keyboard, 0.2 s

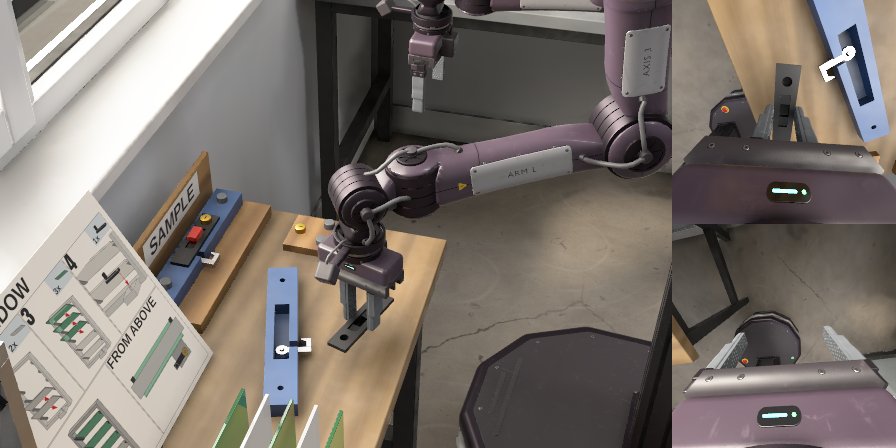R 151 916 1554, 0 100 0, 36 0 93, 110. L 19 969 1023, 2 100 -1, -82 2 57, 29. Base. Camera 1027, -1 62 79, 100 2 0

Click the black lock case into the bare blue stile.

L> a10 r5 k1 e12 x29
